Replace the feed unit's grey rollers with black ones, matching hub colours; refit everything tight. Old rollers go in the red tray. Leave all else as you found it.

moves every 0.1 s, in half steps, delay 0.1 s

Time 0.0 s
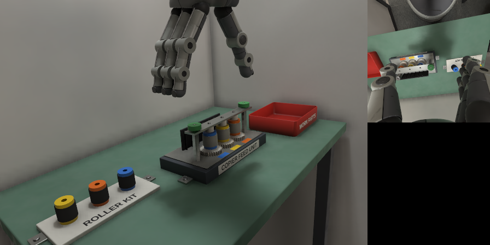C518 R512518372500600500419500441152t500408676i530590678m500590678r470590678e567411299

hold
Ri500503499r500503499
Ri500513494r500513494
Ri500520490r500520490
Ri500528483r500528483
Ri500522485r500522485
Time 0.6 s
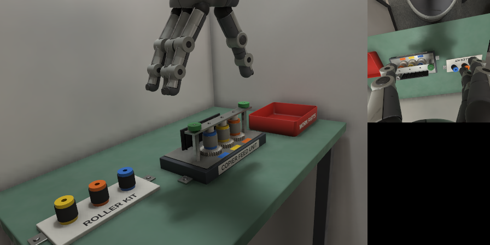C518 R512518372500600500419500441152t500408676i530605671m500590678r470605671e567411299

Ri500512491r500512491
Ri500506495r500506495
Ri500503497r500503497
Rt500501500m500499500
R503502506500526500500t500509500i500502498m500491500r500502498
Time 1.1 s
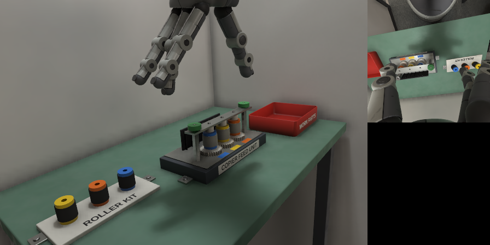C518 R512518372500600500419500441152t500407676i530622659m500590678r470622659e567411299

R508504515500564500500t500512500m500488500
R513504523500588500500t500511500m500489500
R513504525500596500500t500509499m500490499
R513506525500598500500t500507499m500489499
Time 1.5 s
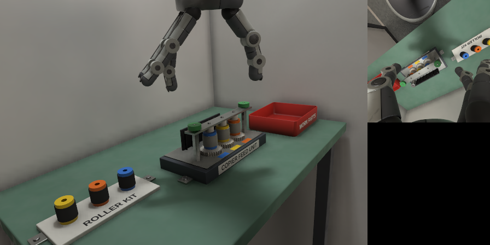C518 R514519376500600500401500489135t500419676i530622660m500577679r470622660e566412300

R513506525500598500500t500507500m500489500
R513504523500596500500t500507500m500488500
R513504523502598500500t500507500m500488500
R513506523502598500500t500508500m500488500
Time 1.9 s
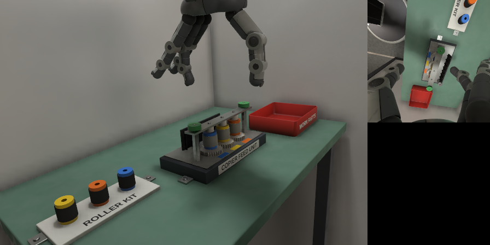C518 R517520381500600500421500561112t500427676i530622660m500563678r470622660e563413302

R513506523500596500500t500508500m500488500
R513506525500596500500t500509500m500488500
R513506525500598500500t500509500m500488500
R513506523500598500500t500509500m500488500
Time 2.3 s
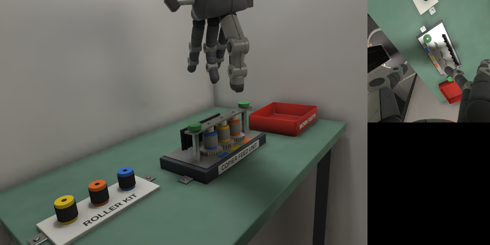C518 R519522386500600500485500599089t500436676i530622660m500549678r470622660e560414304

R513504523502596500500t500510500m500488500
R513504523502596500500t500510500m500488500
R513506523500598500500t500510500m500490500
R513506525500598500500t500511500m500495500
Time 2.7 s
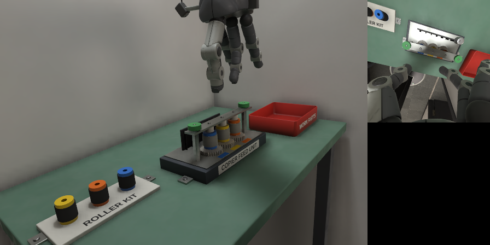C518 R522523391500600500557500582065t500447676i530622660m500535678r470622660e556416306

R513506525502596500500t500512500m500496500
R513506523502596500500t500512499m500498500
R513506523500598500500t500512499
R511506525500598500500t500504499m500494499
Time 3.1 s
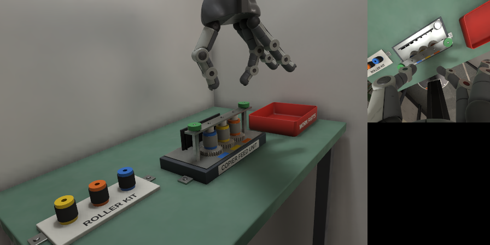C518 R525524397500600500598500519047t500459676i530622660m500530678r470622660e551419308

R513508523500598500500t500514496i500499500m500477492r500499500
R513508523502598500500t500505500i500503497m500501500r500503497
R513506525502596500500
R513508523500596500500i500505496r500505496
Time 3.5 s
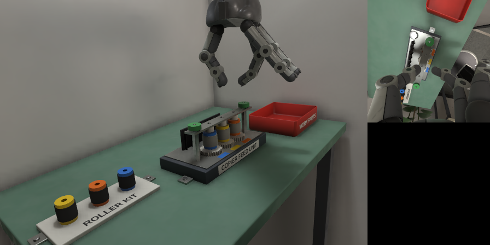C518 R528526402500600500584500446028t500469674i530619662m500520676r470619662e545423311

R513508523500598500500i500505496r500505496
R513508523500598500500i500504496r500504496
R511510523500596500500i500502498r500502498
R511510523500596498500i500502498r500502498
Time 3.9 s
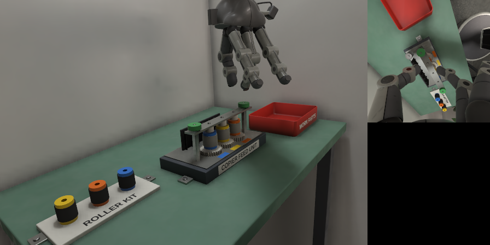C518 R531528407499600500523500403038t500468676i530623659m500529678r470623659e538428313

R512512521500596498500i500504496r500504496
R510512519502584500500e451544508
R510510515502560500500e432564504
R507508509500546500500e420584505
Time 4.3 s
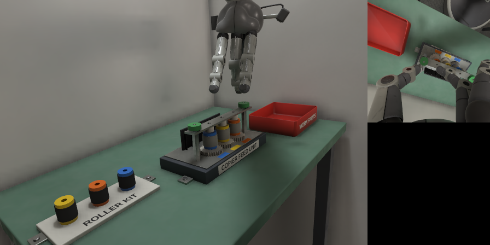C518 R533530412500600500457500410038t500468676i530622659m500529678r470622659e528437316

R505508509500542500500e423596509
R503512512500530500500e445584512
R503520512500512500500e473554513
R507518507e491526509
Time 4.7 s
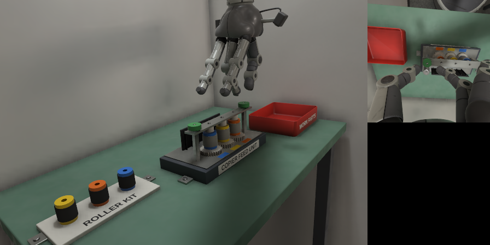C518 R534532414500600500434500425038t500468676i530622659m500529678r470622659e513456318

Re498508504
hold
hold
R500502500
R500516500e488522501
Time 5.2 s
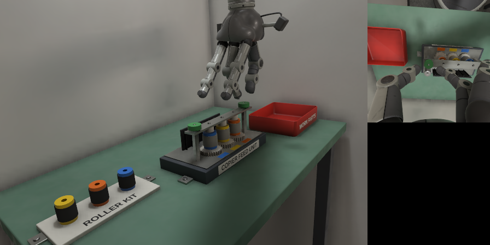C518 R535534415500600500434500425038t500468676i530622659m500529678r470622659e512459319

R500530500e480540504
R500530500e482540504
R502522500e486532504
R502510500
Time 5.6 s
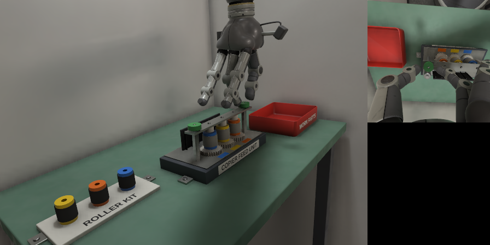C518 R534539415500600500434500424038t500468676i530622659m500529678r470622659e509466320

R500504500
hold
hold
Rt500504500i500502498m500495500r500502498
hold
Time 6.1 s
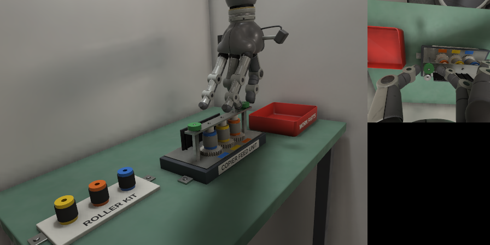C518 R535540415500600500434500424038t500468676i530622659m500529678r470622659e508468320

Rt500504500
Rt500504500i500503497m500495500r500503497
Rt500504500m500496500
Rt500504500m500495500
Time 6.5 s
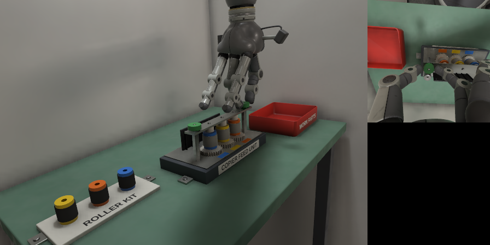C518 R535540415500600500434500425029t500472675i530621660m500524678r470621660e508468320

Rt500504500m500501500
Rt500504501
Rt500501500m500496499
Rt500504498i500502499m500487496r500502498
Rt500508496i500497502m500481493r500498502
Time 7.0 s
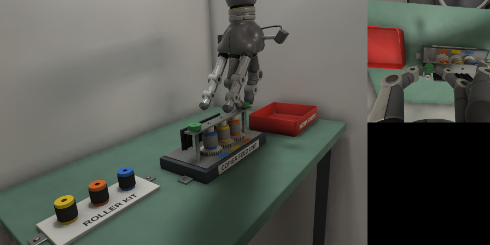C518 R535540415500600500434500425025t500476676i530620661m500524678r470620661e508468320

Rt500510496i500493505m500481493r500494505
R500500502500474500500i500492506r500493506
R502500500500426500500i500492506r500492506
R502500500500394500500i500492505r500494504
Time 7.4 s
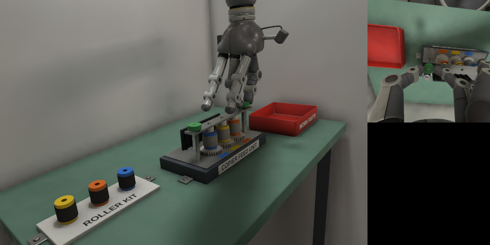C518 R535540415500600500441500419021t500477675i530615665m500521677r470615665e508466320

R502500500500386500500t500510497i500492505m500483494r500495503
R500500500500386500500i500492505m500484495r500496502
R500500500500386500500t500507498i500492505m500489497r500496503
R500500500500386500500t500504499i500495502m500495499r500497502
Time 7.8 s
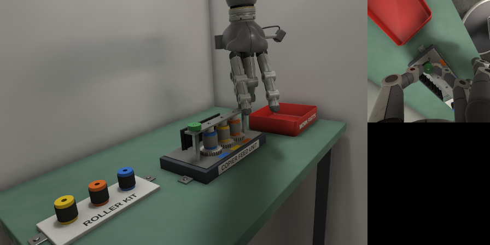C518 R535540415500600500522500402020t500476675i530606671m500520677r470608670e516454320

R500502500500386500500i500502498r500501499
R502502500500386500500i500507496r500507495
R502500500500386500500i500509495r500506496
R502502500500386500500r500503498
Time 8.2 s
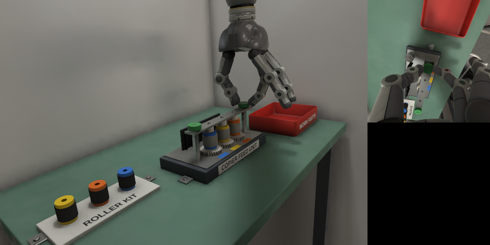C518 R535540415500600500590500456021t500475676i530604671m500520678r470608670e525443321

R502502498498386500500i500504497r500501499e539474510
R502502498498388500500
R502502500500390500500
R502502500500390500500
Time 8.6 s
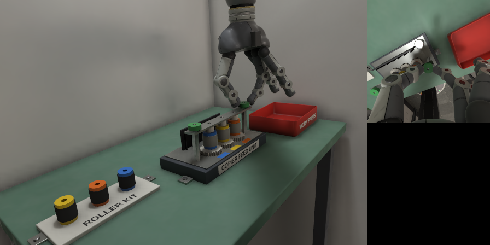C518 R535540415500600500591500542021t500476676i530611667m500520678r470611668e535436323

R502502500500390500500
R500502500500392500500
R500502500500392500500
R500502500500392500500
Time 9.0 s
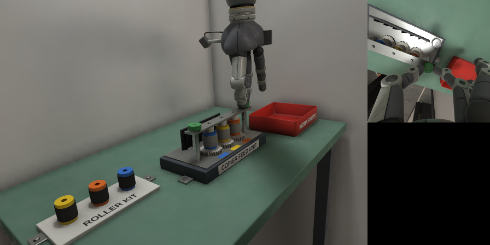C518 R535540415500600500528500596020t500476675i530611667m500520678r470612667e544432325

R500502500500392500500
R500502500500392500500e525496509
R500502498500392500500
R502502498500392498500
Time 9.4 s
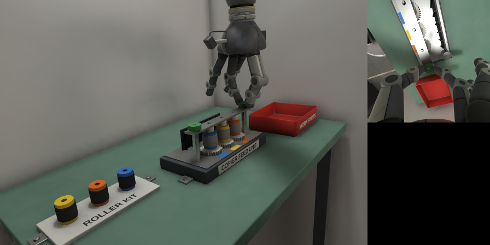C518 R534540415500600500446499584020t500477675i530611667m500520678r470612667e551430327

R502502498500394498500
R500502498498396500500t500503499i500501500
R502502498498396500500
R502502500500396500500
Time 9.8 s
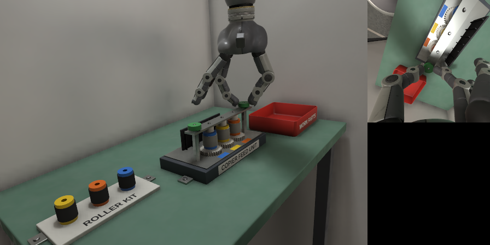C518 R534540415500600500401500517020t500477675i530612667m500521678r470612667e558429328

R502502498500396500500
R502502498500396500500
R502502498500396500500
R502502498500398500500
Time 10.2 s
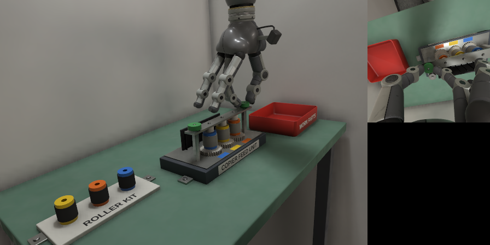C518 R534540415500600500420500440020t500477675i530612667m500521678r470612667e564428330

R502502500500410500500
R502502500500450500500
hold
hold
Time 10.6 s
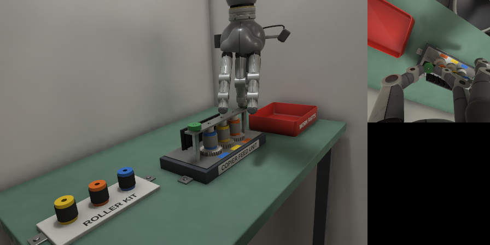C518 R535540415500600501471500404020t500477675i530612667m500520678r470612667e569428332

hold
R502502500498504498500t500501499m500498499
R502502500498506498500t500499500m500501500
R502502500500514500500t500498500m500502500
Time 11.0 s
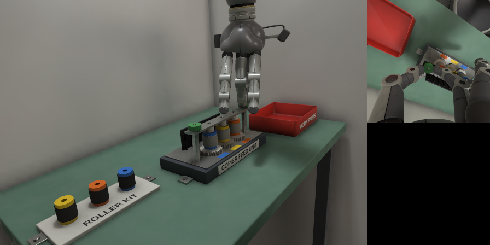C518 R535540415500600500471500404020t500477675i530612667m500520678r470612667e569428332

R502500500500550500500t500497500m500503500e481498492
R500498500500588500500t500496500m500504500
R496498500500604500500
R500498500500606500500t500499500i500501499m500503500r500501499
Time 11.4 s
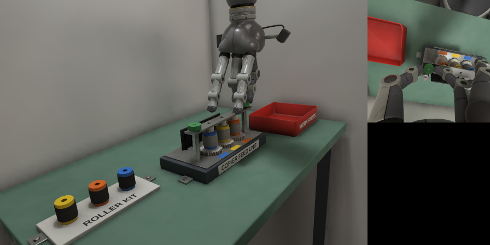C518 R535540415500600500437500422027t500474675i530612667m500524678r470612667e565428331

R500498502500604500500t500499500i500506495r500507495
R498500500500604500500i500509493r500509493
R498500500500604500500i500509493r500509493
R500500500500604500500t500499501i500507495r500507495
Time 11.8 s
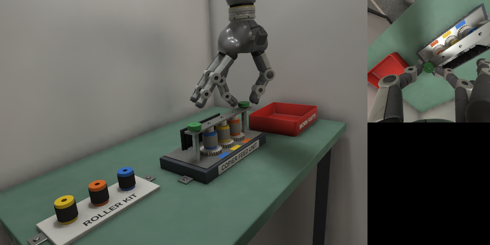C518 R535540415500600500400500493031t500472675i530617663m500526678r470617663e560428329

R502500500500602500500
R500500500500602500500i500502498r500502498
R500500500500604500500e465508490
R500500500500606500500i500503497r500502498
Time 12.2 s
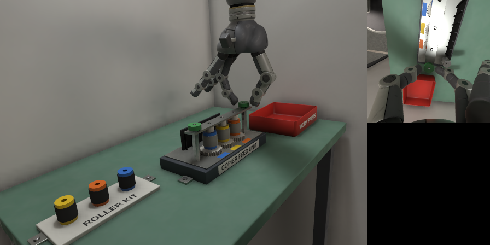C518 R535540415500600500426500567032t500471676i530623659m500527678r470623658e554429327

R500500500500608500500r500504496
R502500500500608500500
R502502500500608500500
R500500500500610500500r500503497
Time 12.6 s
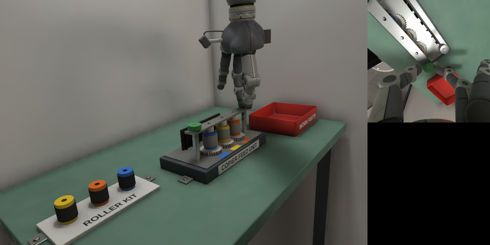C518 R535540415500600500501500600032t500471676i530622659m500527678r470622660e546431325

R500500500500608500500
R500500500500608500500
R500500498500608500500e457520491
R502500498500610500500r500503497
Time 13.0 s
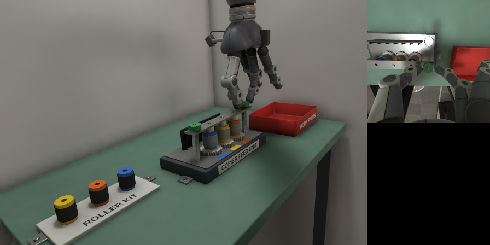C518 R535540415500600500576500565032t500471676i530622659m500527678r470621660e539434323

R500502500500614500500
R500502500500614500500
R500500500500614500500r500503497
R500500498500614500500
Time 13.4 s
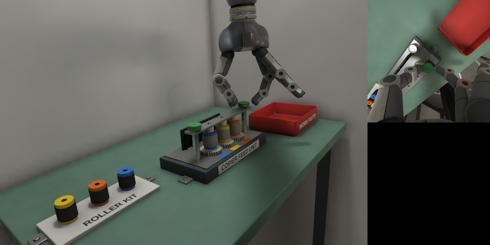C518 R535540415500600500599500483032t500471676i530622659m500527678r470620661e529440321

R500500498500614500500r500503497e451546494
R500500500500614500500r500503497
R498502500500612498500r500506495
R500502500498612500500
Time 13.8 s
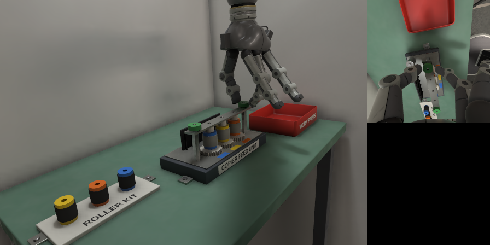C518 R535540415500600500548501413032t500471676i530622659m500527678r470618663e518449319

R498500500500614500500r500508493
R500502500500614500500r500503497
R500504500500610500500
R502504502500574500500
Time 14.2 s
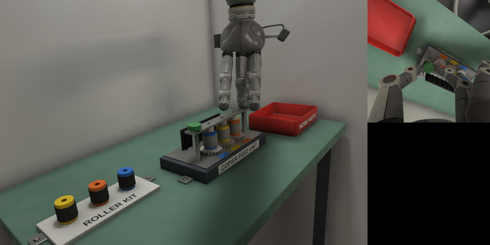C518 R534540415500600500463500407032t500471676i530622659m500527678r470625657e510462319

R500502500
R500500498500504500500
R500500500
hold
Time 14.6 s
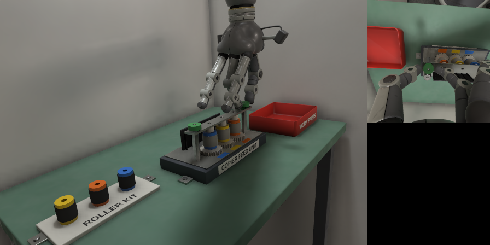C518 R535540415500600501434500425032t500471676i530622659m500527678r470624657e508467319

Rt500503500i500502498m500497500
Rt500506500m500495500
Rm500495500
Rt500506500i500503497m500495500
